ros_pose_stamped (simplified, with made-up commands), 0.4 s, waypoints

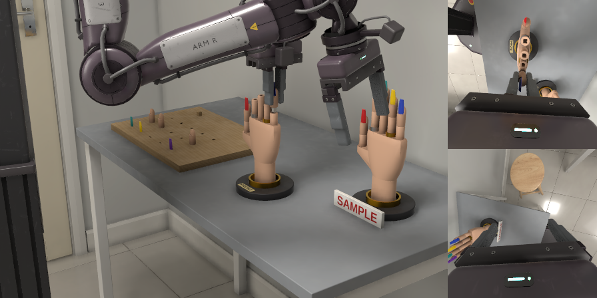R 450 -368 1024, 23 -8 -97, -85 -51 -16, 110. L 445 -1 971, -1 0 -100, 97 24 -1, 16. Base. Camera -64 -1261 1346, 28 90 -34, 95 -31 -2
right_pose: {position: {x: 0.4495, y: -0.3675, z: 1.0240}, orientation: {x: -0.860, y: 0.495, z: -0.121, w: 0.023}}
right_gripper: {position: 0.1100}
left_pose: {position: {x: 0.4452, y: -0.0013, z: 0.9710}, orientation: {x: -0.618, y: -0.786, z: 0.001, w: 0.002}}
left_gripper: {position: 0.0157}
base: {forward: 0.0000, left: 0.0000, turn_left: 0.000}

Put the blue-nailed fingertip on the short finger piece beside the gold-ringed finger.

right_pose: {position: {x: 0.4492, y: -0.3676, z: 1.0241}, orientation: {x: -0.860, y: 0.495, z: -0.121, w: 0.024}}
left_pose: {position: {x: 0.4445, y: -0.0007, z: 0.9651}, orientation: {x: -0.618, y: -0.786, z: 0.001, w: 0.002}}
left_gripper: {position: 0.0000}
